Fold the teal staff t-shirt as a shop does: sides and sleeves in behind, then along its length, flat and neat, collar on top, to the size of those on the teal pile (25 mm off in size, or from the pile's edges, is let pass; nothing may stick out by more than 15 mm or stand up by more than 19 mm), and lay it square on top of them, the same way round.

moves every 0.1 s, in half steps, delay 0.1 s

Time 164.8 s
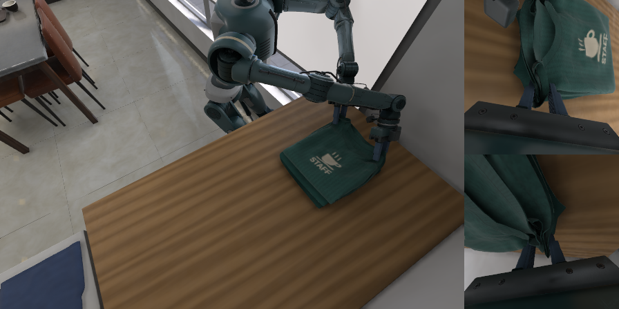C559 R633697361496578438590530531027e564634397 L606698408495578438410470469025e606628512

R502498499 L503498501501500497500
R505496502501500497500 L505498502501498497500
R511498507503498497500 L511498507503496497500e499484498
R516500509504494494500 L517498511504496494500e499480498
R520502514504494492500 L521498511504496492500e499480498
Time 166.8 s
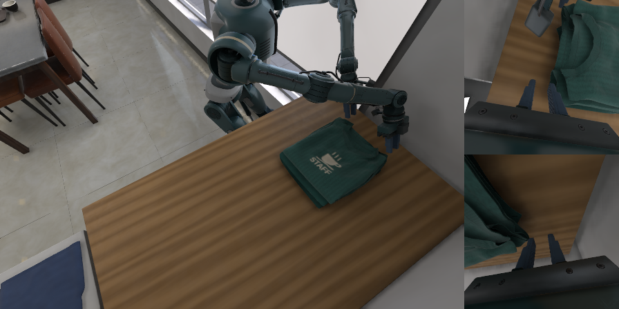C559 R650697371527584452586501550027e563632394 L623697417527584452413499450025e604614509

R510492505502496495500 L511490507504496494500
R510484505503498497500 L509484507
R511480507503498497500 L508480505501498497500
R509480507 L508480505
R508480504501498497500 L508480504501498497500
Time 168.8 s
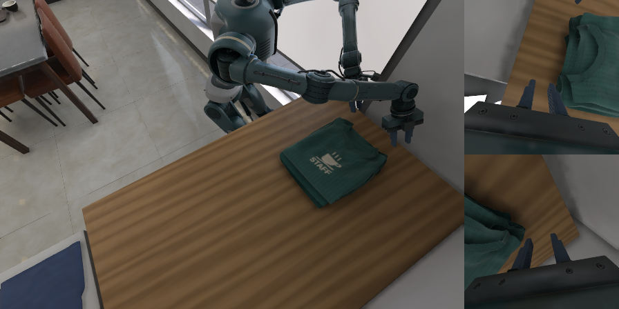C559 R650683370531587462595469507037e559624386 L627690420533584456416505446025e602608509

R488488490513532489500
R486492490514532491503
R484496487514532493500
R484494487514532493500
R484494487514532491500
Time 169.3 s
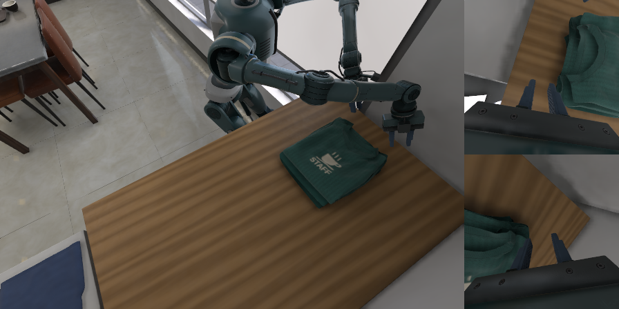C559 R646681367529589464589461475040e556621382 L627691420533584457416505446025e602608509

R483496487514532491504
R482496485514532493500
R484494487514532493500
R484496487514532493500
R484496487514532491504
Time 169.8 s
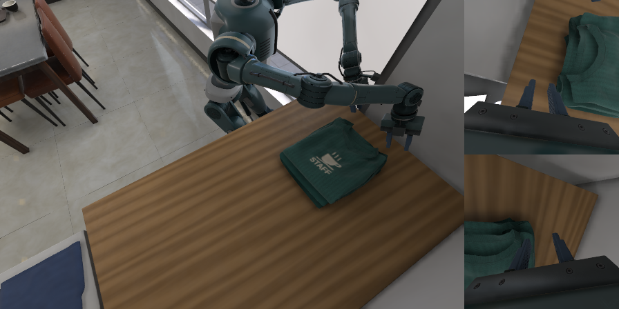C559 R641679363525591468573460445044e553619378 L627690420533584456416505446025e602608509

R484496487512534491500
R484494487512534493500
R485496488514532493500
R484496487514532493503
R482498485512532493500
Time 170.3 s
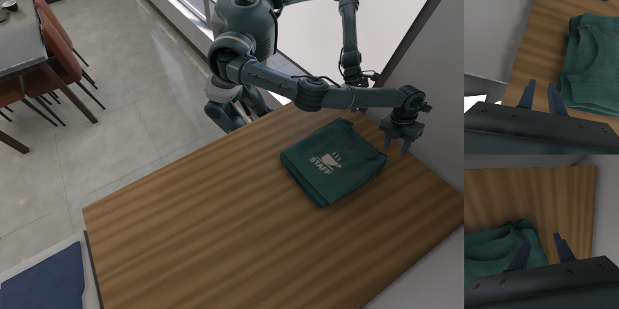C559 R637678360523593472549464420051e550619374 L627690420533584456416505446025e602608509

R479500484511532496500
R477504483512534498500
R477506483510534498503
R476506481511534500500
R476506481511534500500
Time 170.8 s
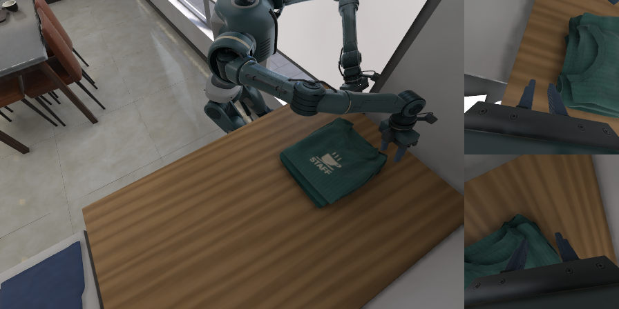C559 R631679355518595476520472406054e547619371 L627690420533584456416505446025e602608509

R476508481511534500500
R476508481511536500500
R476506481511536500500
R476506481511534500503
R474506482511534500500
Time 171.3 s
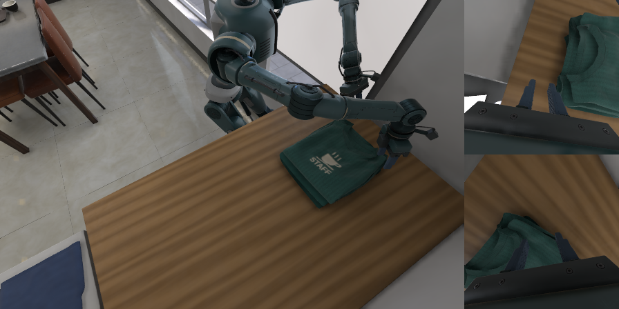C559 R625681350510598481488483402054e545620369 L627690420533584456416505446025e602608509

R476506481511534500500
R476506481511534500500
R477506483510534503503
R477506483509534501500
R477506483511536500500
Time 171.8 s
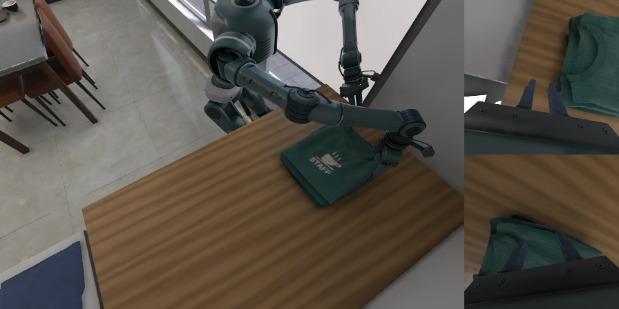C559 R619682345504599489457492410060e543621366 L627690420533584456416505446025e602608509

R477506483511534500500
R479506484511532500500
R487502488506520500500
hold
hold
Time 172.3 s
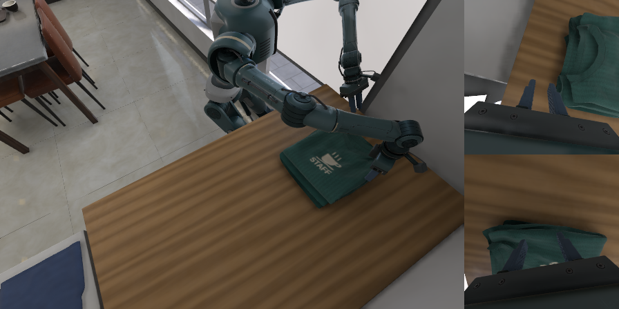C559 R614683341503600496436499423060e540623364 L627690420533584456416505446025e602608509

R501500502
R498502501500502500508
R493508498500510500500
R489516498500516500510
R484520497500520500500
R484520497499522498507
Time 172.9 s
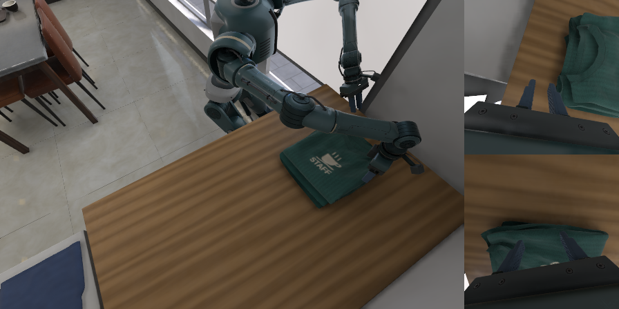C559 R612685341502600496431498427074e539623363 L627690420533584456416505446025e602608509

R484518497501522497500e483498487
R484518497502520499500
R491510499500514500500
hold
hold
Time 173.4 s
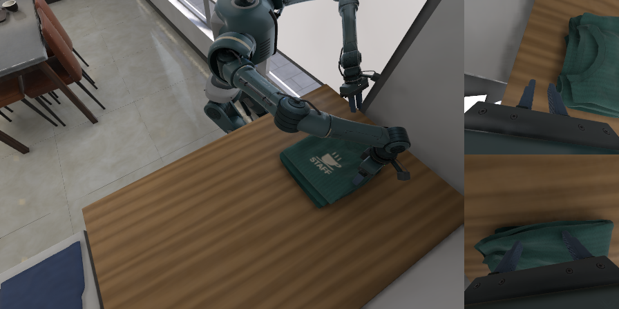C559 R609690341502600496419499441081e535624360 L627690420533584456416505446025e602608509

hold
R500502500
R500506500
R500510500
R500512500
R500512500
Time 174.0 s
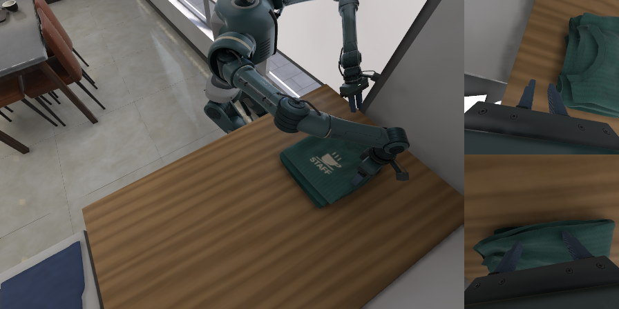C559 R609691341502600495419499441081e535624360 L627690420533584456416505446025e602608509

R500512500
R498512501
R498512501
R499512498
R500512500
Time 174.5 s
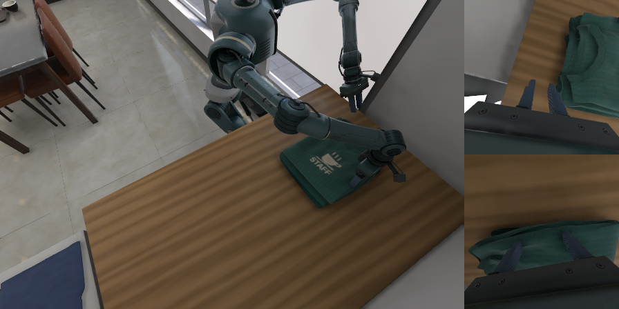C559 R608694341502600495419499441081e535626360 L627690420533584456416505446025e602608509

R500512500
R500512500
R500512500
R500512500
R500512500
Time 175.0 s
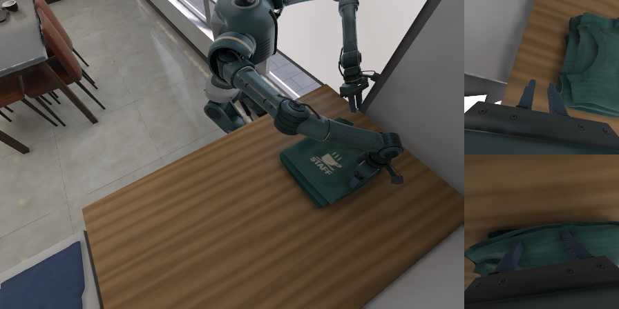C559 R608697341502600495419499441081e536627361 L627690420533584456416505446025e602608509

R500510500
R500510500
R500512500
R498514501
R498514501
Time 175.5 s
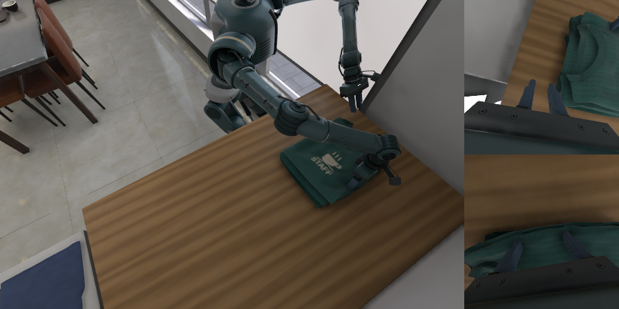C559 R608700341502600495419499441081e536629361 L627690420533584456416505446025e602608509

R498514501
R500512500
hold
hold
R500502500
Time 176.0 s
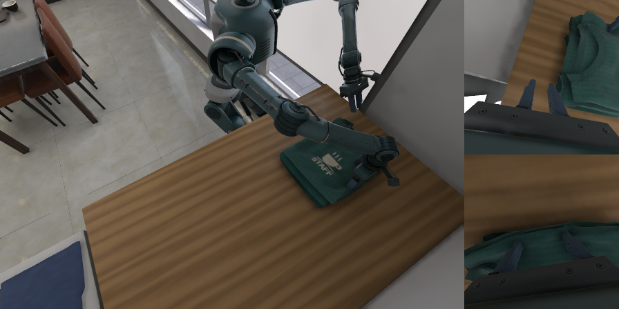C559 R608701341503600495419499441081e536629361 L627690420533584456416505446025e602608509

hold
hold
hold
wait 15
R497482499
R496462499502500499500
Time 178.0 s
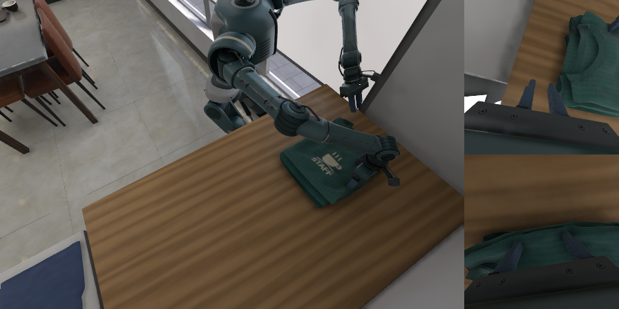C559 R608701341502600495419499441081e536629361 L627690420533584456416505446025e602608509

R492454496
R486454492
R481460488
R472470482
R463484480
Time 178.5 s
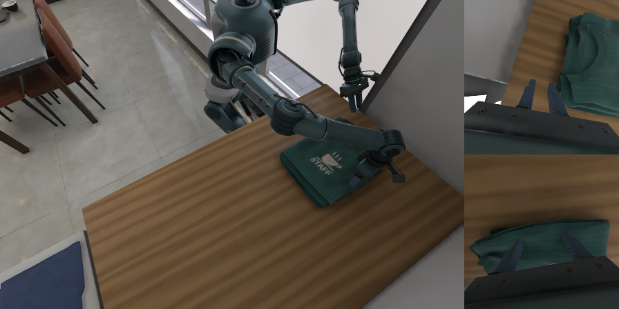C559 R605690339503600496419500441081e531624358 L627690420533584456416505446025e602608509

R458494477
R458498477
R458498477
R457498475
R459498477
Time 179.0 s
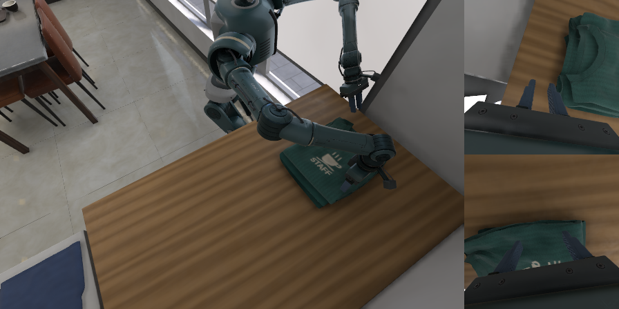C559 R595688333503600496419500441081e521622353 L627690420533584456416505446025e602608509

R474498486
hold
hold
hold
R493506492500502500482
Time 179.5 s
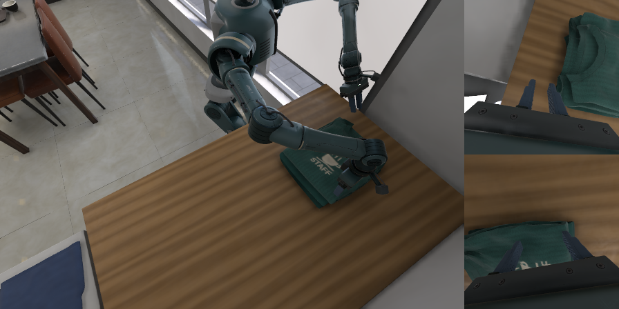C559 R589687330503600496419500441081e515622351 L627690420533584456416505446025e602608509

R485512482500504500464
R480514480500506500500
R483512483500506500500
R490506489500504500500
hold
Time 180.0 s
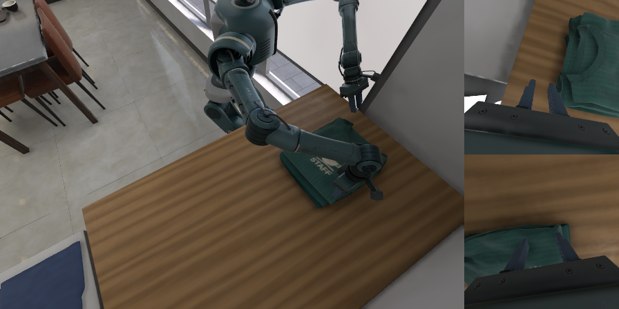C559 R586690327503600496417500444054e513623350 L627690420533584456416505446025e602608509

R500500500
hold
hold
R500504500
R500510500
R500512500
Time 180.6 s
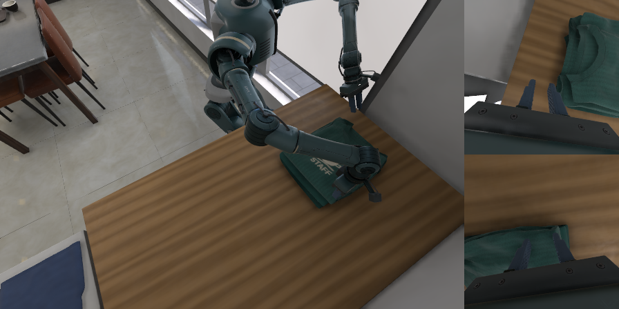C559 R585691326503600496417500445045e513623350 L627690420533584456416505446025e602608509

R500512500
R500512500
R500512500
R500512500
R500510500
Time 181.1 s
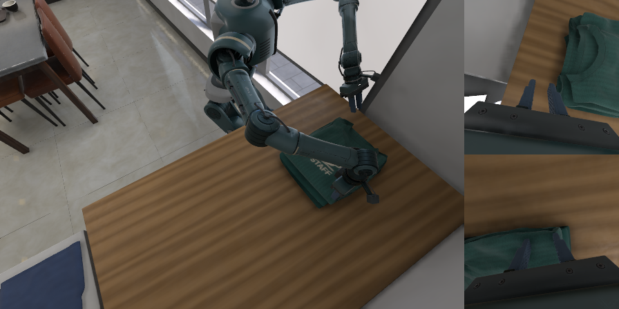C559 R585694325503600496417500445045e513625350 L627690420533584456416505446025e602608509

R500510500
R500512500
R500512500
R500512500
R500512500
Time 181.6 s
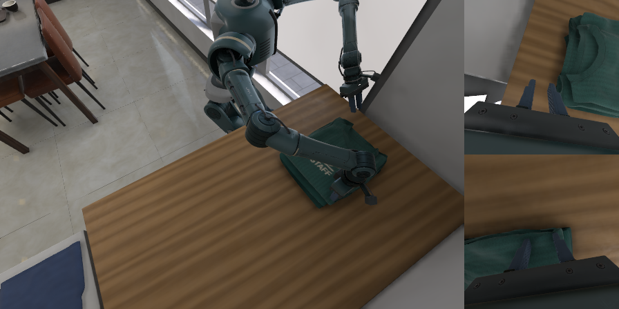C559 R585697326503600496417500445045e513626350 L627690420533584456416505446025e602608509

R500512500500502500500
R500512500
R500512500
R500512500
R500512500
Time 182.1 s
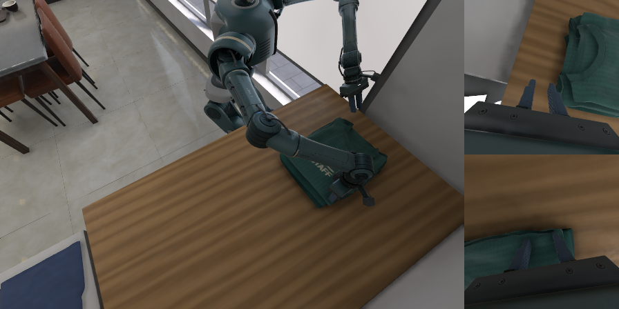C559 R585700326503600496416500445045e514627350 L627690420533584456416505446025e602608509

R500512500
R500514500
R500514500
R501512502
hold
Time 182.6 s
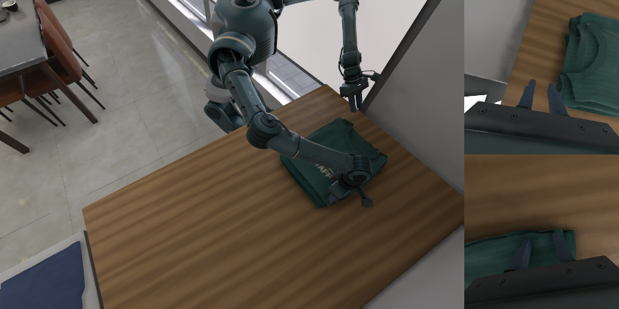C559 R585703325503600496416500445045e514628350 L627690420533584456416505446025e602608509

hold
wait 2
R498480501
R498456501498500501503
R506444504
R516446509501500502508e510476505
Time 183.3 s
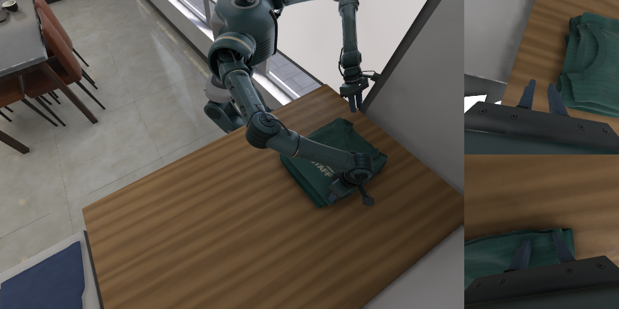C559 R585700326503600496416500445045e513627350 L627691420533584457416505446025e602608509

R528460518501498502500e522480509
R538472522500496500506e534486511
R544486527500496500500
R549494529500496500506
R550500531500494500500
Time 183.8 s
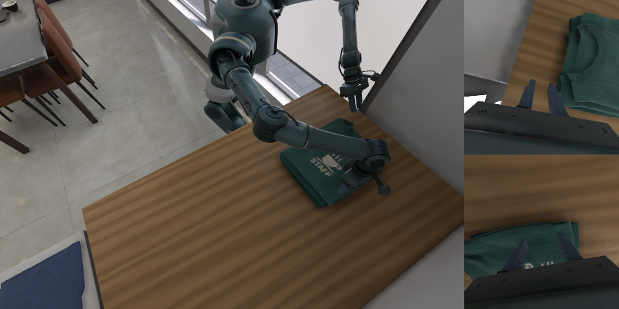C559 R593689331502600495417499444060e520622352 L627690420533584457416505446025e602608509

R550500533500494500505
R550498533500494500500
R550498533500494500506
R550500533500494500500
R548500531500494500503
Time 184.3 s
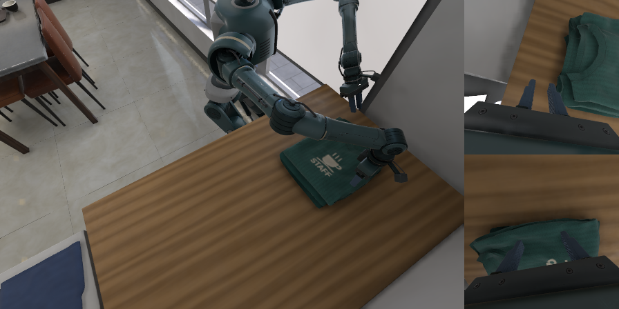C559 R606688339502600496421499439077e533623359 L627690420533584457416505446025e602608509

R547508530500494500500
R543514529498494501500
R526512518
R509504507
hold
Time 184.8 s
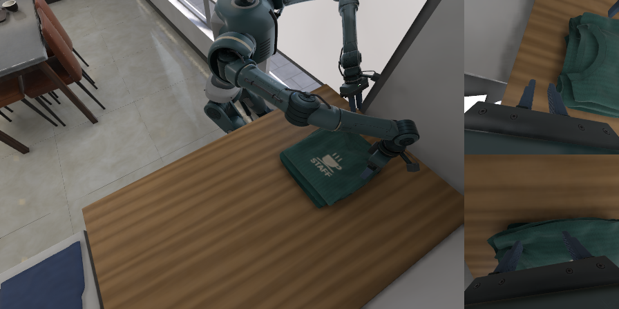C559 R618690347501600495424498435080e544626367 L627691420533584457416505446025e602608509

hold
hold
R500504500
R500510500
R500512500
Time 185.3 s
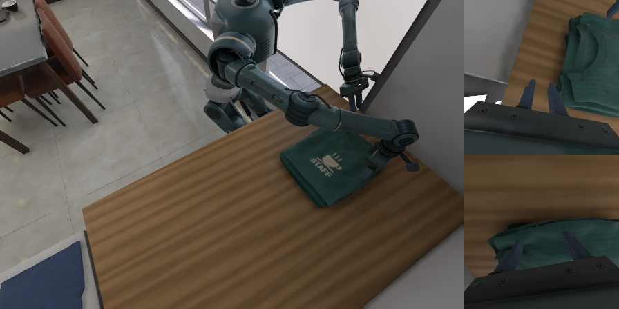C559 R617691347502600495424498436080e544626367 L627690420533584456416505446025e602608509

R502512499
R502512499
R500512500501500497500
R499510498
R499510498
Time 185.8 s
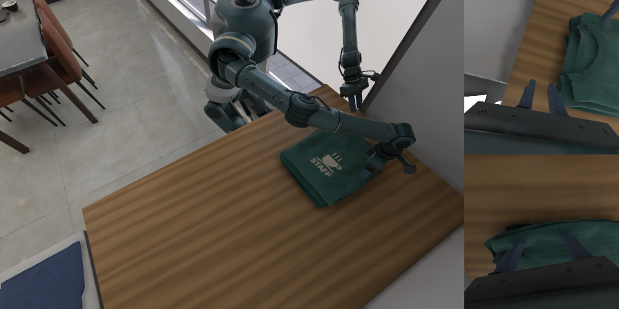C559 R618694347503600496424499436080e544628368 L627690420533584456416505446025e602608509

R501512502
R501512502
R500512500
R499512498
R500512500
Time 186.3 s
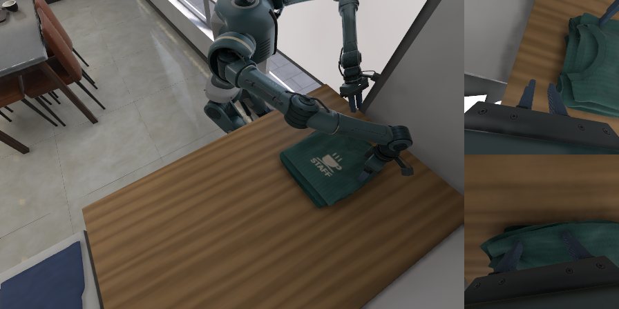C559 R618698347503600496424499436080e544629368 L627690420533584456416505446025e602608509

R500512500
R500512500
R500512500
R500512500
R500512500
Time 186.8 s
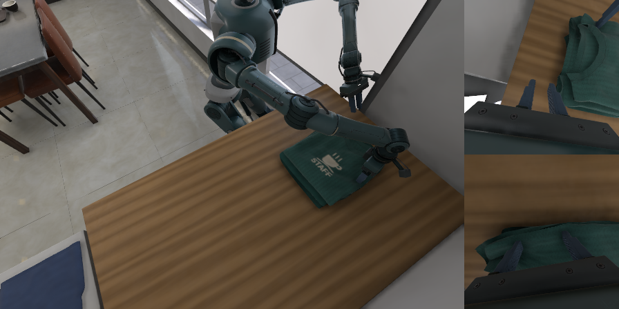C559 R618701347503600496424499436080e545631368 L627690420533584456416505446025e602608509

R500512500
R502512499
hold
hold
hold
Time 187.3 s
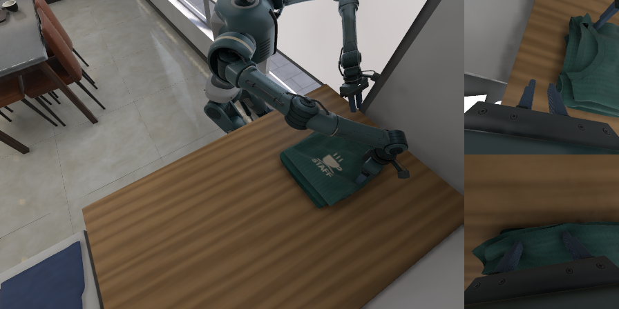C559 R618702347503600496423499436080e545632369 L627690420533584456416505446025e602608509

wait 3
R498482501
R498460501500500500496
R503452503500492500500
R507458508498484501490
R513464512498474501500
